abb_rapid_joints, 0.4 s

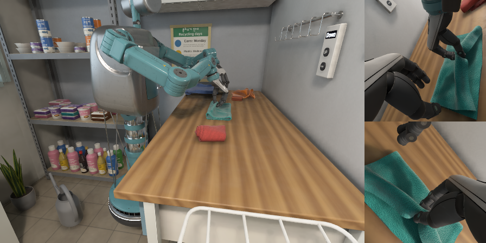R joints 67 12 -69 93 38 -94 64, 497 -6 886, -23 -2 -97, 97 7 -23, 0, tips 17 38 126, 21 54 126, 8 51 126. L joints 62 44 -55 112 62 -66 12, 509 126 953, 5 -5 -100, -69 72 -7, 43, tips 15 -18 124, 21 -76 125, 4 -76 125. Torso joints 293. Base. Camera 485 -1011 1163, -17 92 -36, 98 17 -2
T_ROB_R: MoveAbsJ [67.1,12.0,-68.9,93.4,38.0,-94.3,64.1], vmax, fine, tool0;
T_ROB_R: g_MoveTo 0.0;
T_ROB_R: Set_thumb [17.4,38.2,125.5];
T_ROB_R: Set_index [21.4,53.6,126.0];
T_ROB_R: Set_middle [8.1,51.1,125.8];
T_ROB_L: MoveAbsJ [62.4,44.0,-54.7,111.8,61.7,-66.4,11.7], vmax, fine, tool0;
T_ROB_L: g_MoveTo 43.4;
T_ROB_L: Set_thumb [15.1,-17.6,124.3];
T_ROB_L: Set_index [21.0,-75.9,125.3];
T_ROB_L: Set_middle [3.7,-76.0,125.4];
Set_torso [293.4];
Set_base [0.0,0.0,0.0];

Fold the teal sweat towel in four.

T_ROB_R: MoveAbsJ [70.4,7.9,-65.0,82.7,46.9,-98.2,58.7], vmax, fine, tool0;
T_ROB_R: Set_thumb [20.1,78.0,104.6];
T_ROB_R: Set_index [19.0,28.5,113.1];
T_ROB_R: Set_middle [4.6,38.7,118.7];
T_ROB_L: g_MoveTo 43.3;
T_ROB_L: Set_thumb [15.3,-17.4,124.4];
T_ROB_L: Set_index [20.9,-76.2,125.5];
T_ROB_L: Set_middle [3.7,-76.1,125.4];
Set_base [0.0,-0.3,0.0];
